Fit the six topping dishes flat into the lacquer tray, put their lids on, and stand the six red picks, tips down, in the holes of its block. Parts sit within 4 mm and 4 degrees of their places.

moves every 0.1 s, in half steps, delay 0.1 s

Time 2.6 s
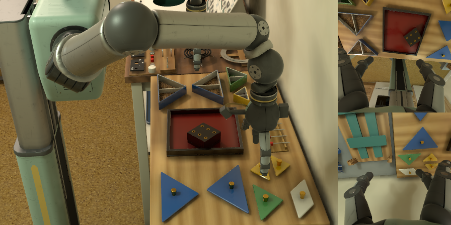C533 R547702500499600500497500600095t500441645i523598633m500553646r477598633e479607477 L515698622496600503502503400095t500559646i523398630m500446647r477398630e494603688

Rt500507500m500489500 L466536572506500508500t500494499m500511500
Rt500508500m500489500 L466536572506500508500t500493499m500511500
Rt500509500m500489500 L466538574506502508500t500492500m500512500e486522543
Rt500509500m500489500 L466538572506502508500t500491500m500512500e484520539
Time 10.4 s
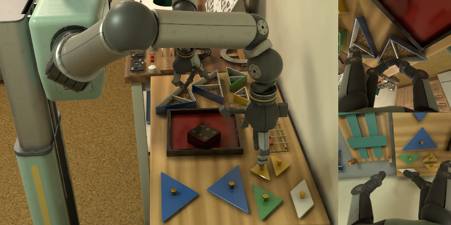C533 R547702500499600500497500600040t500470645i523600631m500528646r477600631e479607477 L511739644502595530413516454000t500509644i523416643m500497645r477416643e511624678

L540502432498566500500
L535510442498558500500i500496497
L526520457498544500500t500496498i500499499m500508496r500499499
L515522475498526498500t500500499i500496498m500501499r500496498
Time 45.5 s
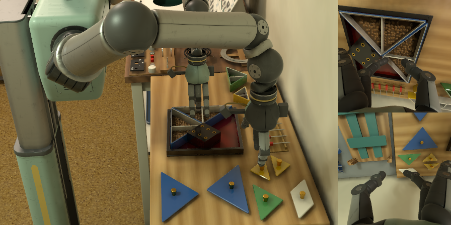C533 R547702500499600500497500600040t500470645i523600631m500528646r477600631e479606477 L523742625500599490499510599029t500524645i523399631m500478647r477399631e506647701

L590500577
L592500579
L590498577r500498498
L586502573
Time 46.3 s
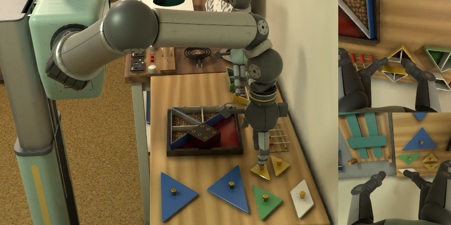C533 R547702500499600500497500600040t500470645i523600631m500528646r477600631e479606476 L559746656499599490499510599029t500524645i523399631m500478646r477400631e503648705

L506516504
L498506500
hold
hold
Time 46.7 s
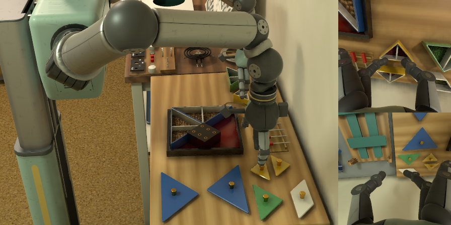C533 R547701500499600500497500600040t500470645i523600631m500528646r477600631e479606476 L560749657500599490499510599029t500524645i523399631m500478646r477399631e504649704

hold
hold
hold
hold
L498498500
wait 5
L496502500t500497500i500498498m500503500r500498498
L496506502t500495500m500505500
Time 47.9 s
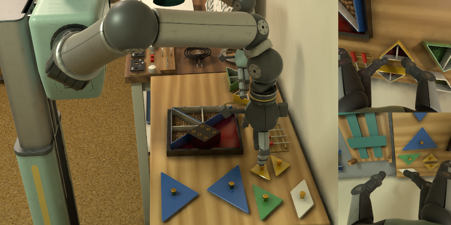C533 R547701500499600500497500600040t500470645i523600631m500528646r477600631e479606476 L560749657500599490499510599028t500524645i523399631m500478646r477400631e504650704

L496514504
L494520504t500495500i500498498m500505500
L494524504t500495500m500505500
L496522502m500505500
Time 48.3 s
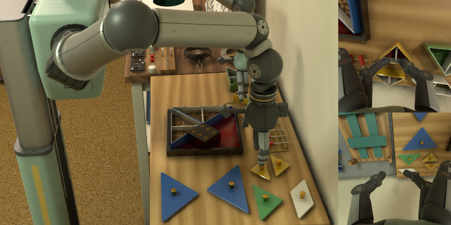C533 R547701500499600500497500600040t500470645i523600631m500528646r477600631e479606476 L560753658500599490499510599016t500518645i523400631m500484647r477400632e504652704

L498516500t500496500m500505500
L498510500t500496500m500505500
Lt500496500m500505500
Lt500496500m500505500
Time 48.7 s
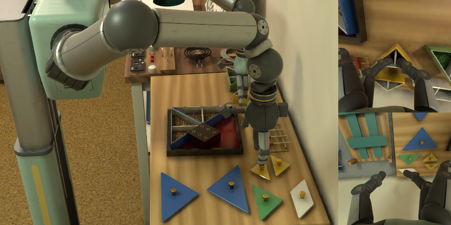C533 R547702500499600500497500600040t500470645i523600631m500528646r477600631e479606476 L560756658500600490499510599006t500514645i523400631m500490647r477400632e504653704

Lt500496500m500505500
L498500500t500496500m500505500
Lt500499500m500502499
Lt500495497i500499499m500510495r500499499
Lt500489495i500502502m500518491r500502502
Lt500486493i500505504m500522488r500505504
Li500507505r500506505
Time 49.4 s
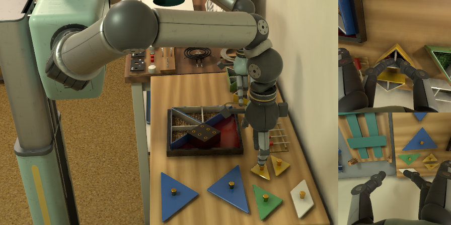C533 R547702500499600500497500600040t500470645i523600631m500528646r477600631e479606476 L560756658500599490499510599000t500510644i523402634m500494646r477403634e504654704

Li500507505r500507505
L498496502i500507505r500506504
L498492502i500507504
L498474500i500506504r500505503
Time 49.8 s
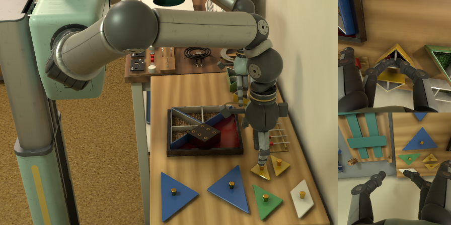C533 R547702500499600500497500600040t500470645i523600631m500528646r477600631e479606476 L560756658500599490499510599000t500510644i523411640m500494646r477410639e504653704

L496454498i500504503r500506503
L492436494500502500500i500505502
L487430485500508500500i500501500r500505503e496460502
L472436462500524500500r500505503e503458490
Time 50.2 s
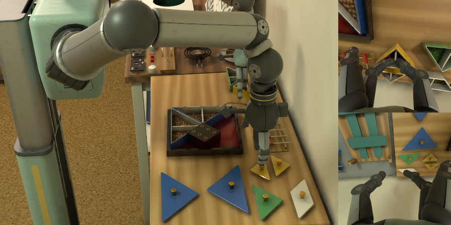C533 R547701500499600500497500600040t500470645i523600631m500528646r477600631e479606476 L559744656500599490502510599000t500510644i523417643m500494646r477416642e503647705

L453454437500540500500i500503501
L439474414500554500500
L431490400500562500500
L428498396500564500500i500504502r500500499
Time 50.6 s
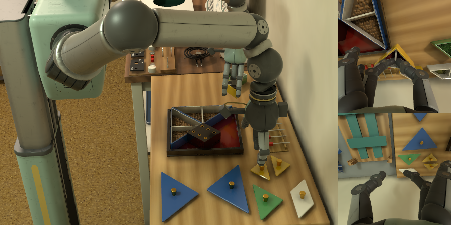C533 R547701500499600500497500600040t500470645i523600631m500528646r477600631e479606477 L547737638497600491539510592000t500510644i523420644m500494646r477420645e506642700

L426500398500564502500
L422498397500566502500r500501500e536488428
L423498400498564500500e532484422
L423498400498564500500
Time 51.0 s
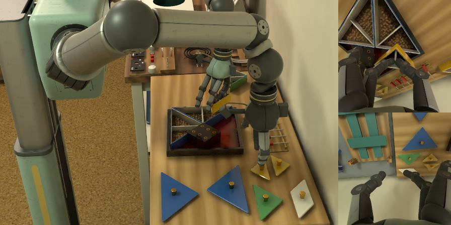C533 R547702500499600500497500600040t500470645i523600631m500528646r477600631e479606477 L531737615492599494578510562000t500510644i523422645m500494646r477421644e513639685

L423498404500564500500
L423500404500564500500
L425502408500562502500
L436510422500552502500
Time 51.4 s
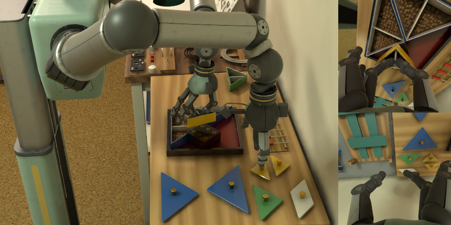C533 R547702500499600500497500600040t500470645i523600631m500528646r477600631e479606477 L514738594490599499598510519000t500510644i523422645m500494646r477421645e519638663

L449518441498540500500
L472520468498522500500
L489516489498510500500
L494508498
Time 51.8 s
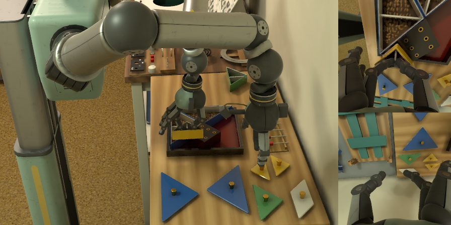C533 R547702500499600500497500600040t500470645i523600631m500528646r477600631e479606477 L507742584490599501599510498000t500510644i523422645m500494646r477421645e520641651

L498502502
hold
hold
hold
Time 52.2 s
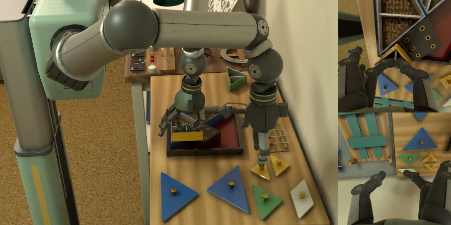C533 R547702500499600500497500600040t500470645i523600631m500528646r477600631e479606477 L507743584490599500599510498000t500510644i523422645m500494646r477421645e520641651

hold
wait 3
L498498504
hold
hold
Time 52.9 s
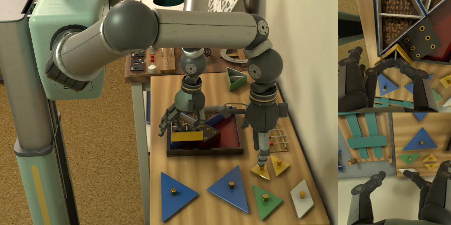C533 R547702500499600500497500600040t500470645i523600631m500528646r477600631e479606477 L507743585490599500599510498000t500510644i523422645m500494646r477421645e520641652

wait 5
L498498502502502500500
L498502500
L498506500502502500500
L498512502
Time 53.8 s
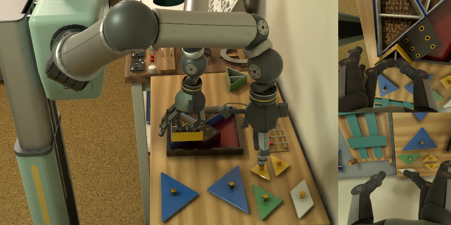C533 R547702500499600500497500600040t500470645i523600631m500528646r477600631e479606477 L508744584489599502599511497000t500510644i523422645m500494646r477421645e520642650

L498518502
L498522502e502510496
L498524502e502512496
L498524502e502514494
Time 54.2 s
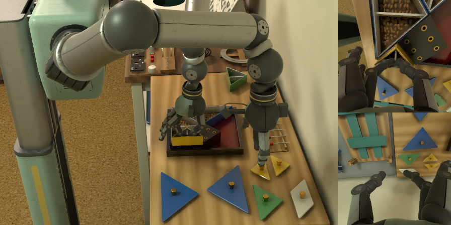C533 R547702500499600500497500600040t500470645i523600631m500528646r477600631e479606477 L508749585489599502599511497000t500510644i523422645m500494646r477421645e520644649

L496522502
L498520502
L498518502
L498510502
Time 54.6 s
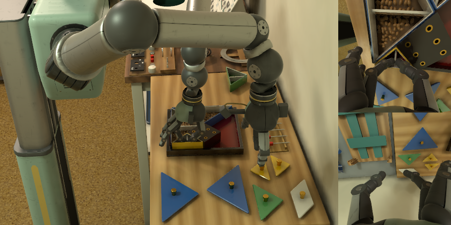C533 R547702500499600500497500600040t500470645i523600631m500528646r477600631e479606477 L507754584489599502599511496000t500510644i523422645m500494646r477421645e520647648

L498504502
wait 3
L498500502t500493497m500511495
L498502502t500499500m500501500
Lt500501500m500499500
Lt500501500
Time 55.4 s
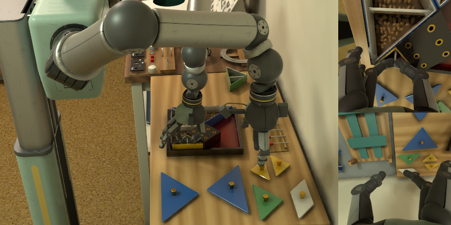C533 R547702500499600500497500600040t500470645i523600631m500528646r477600631e479606477 L508754584489599502599511497001t500511644i523422645m500492647r477421645e521648648

L498500502t500501500m500500499
L498494502t500502500m500499500
L498474502t500506500i500498499m500495500r500498499
L498452504t500511500i500487493m500489500r500488493
L501444510500496500500t500512500i500481489m500488500r500486492
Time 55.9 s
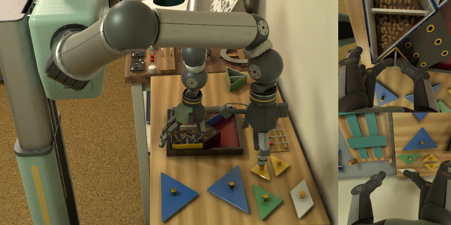C533 R547702500499600500497500600040t500470645i523600631m500528646r477600631e479606477 L508751584490599502599511497007t500514644i523421645m500489647r477421644e520645649

L505448520500492500500i500482488m500490500r500486492
L517466547500480500500t500505500i500488491r500489492
L532486574500468498500t500502500i500492494r500490492
L543496599500458498500i500495496e488496605
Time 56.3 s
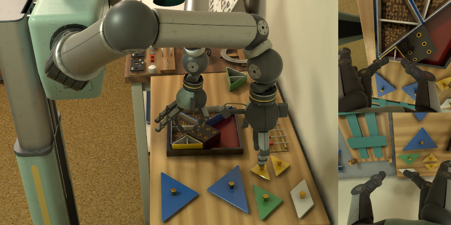C533 R547702499499600500497500600040t500470645i523600631m500528646r477600631e479606477 L511742591490599501599510508028t500524645i523402633m500478647r477404634e519640661

L546498609498454498500r500495496e478496615
L548500613498452498500
L548498613500452498500
L550498613500450498500
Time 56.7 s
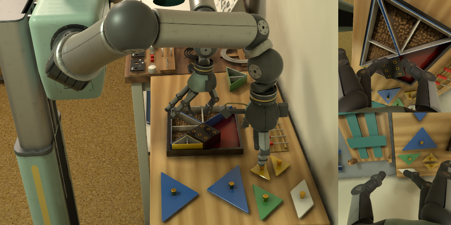C533 R547701500499600500497500600040t500470645i523600631m500528646r477600631e479606477 L521742615492600496591509542029t500525645i523398630m500478647r477398629e513641687

L548500611498452498500
L550500613498452498500e449506583
L550498613498450500500e448504575
L548498609498452500500e450506563
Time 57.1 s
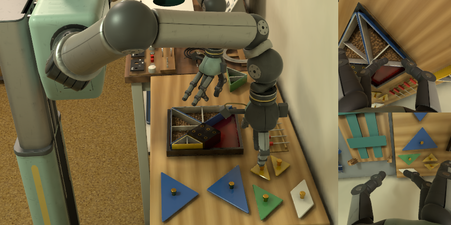C533 R547701500499600500497500600040t500470645i523600631m500528646r477600631e479606476 L533742640495600492569509572029t500525645i523398630m500478647r477398629e501642707

L550500613498452500500e453510555
L550498613498450502500e459510544
L550498613496450502500e462510538
L550498611496452502500e470512528
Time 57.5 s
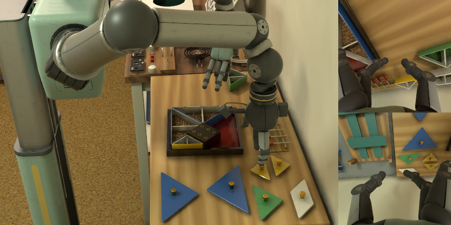C533 R547701500499600500497500600040t500470645i523600631m500528646r477600631e479606476 L543742665497599488537512592029t500525645i523398630m500478647r477398629e491644718

L548498607498454502500e483508515
L543502595498458502500
L532506572498468502500
L520516543498480500500
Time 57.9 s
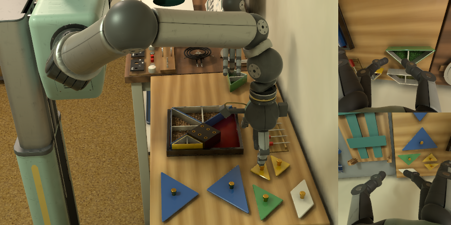C533 R547701500499600500497500600040t500470645i523600631m500528646r477600631e479607477 L553742687499599485505515599029t500525645i523398630m500478647r477398629e487646721

L507528520500492500500
L500528506
L498518500
L498508498
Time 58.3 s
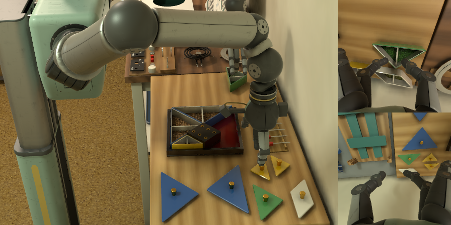C533 R547701500499600500497500600040t500470645i523600631m500528646r477600631e479606477 L555748692500599484499516599029t500525645i523398630m500478647r477398629e488649721

hold
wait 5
L498498498
hold
L498498498
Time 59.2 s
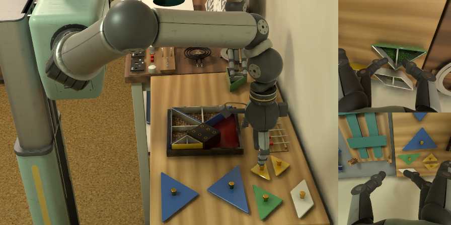C533 R547701500499600500497500600040t500470645i523600631m500528646r477600631e479607477 L555749691500599484499516599029t500525645i523398630m500478647r477398629e488649720

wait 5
L496500500t500497500m500504500
L496504502500498500500t500496500m500505500
L494514504t500496500m500505500
L494522504t500496500m500505500
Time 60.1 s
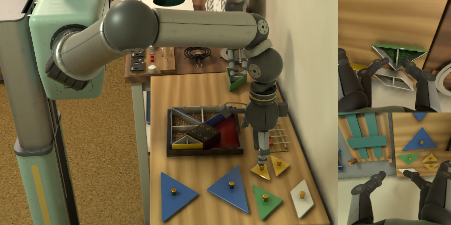C533 R547701500499600500497500600040t500470645i523600631m500528646r477600631e479607477 L555749691500599484498516599023t500522645i523398630m500481647r477398629e488650721

L494526502t500496500m500505500
L498524500t500496500m500505500
L498520500t500496500m500505500
L498512500t500496500m500505500
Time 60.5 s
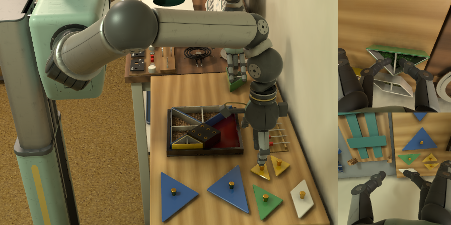C533 R547701500499600500497500600040t500470645i523600631m500528646r477600631e479607477 L555755692500599485498515599014t500518645i523398630m500487647r477398629e489653720

Lt500496500m500505500
Lt500496501m500505500
Lt500496501m500505500
Lt500496500m500502499
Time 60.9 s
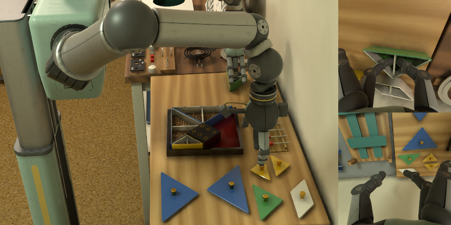C533 R547701500499600500497500600040t500470645i523600631m500528646r477600631e479607477 L555757692500599485499515599004t500514645i523398630m500492647r477398629e489653720

Lt500494500m500500499
Lt500497499m500505498
Lt500492496i500503503m500515494r500504503
Lt500488494i500506505m500523489r500506505
Lt500486493i500506505m500524487r500506505
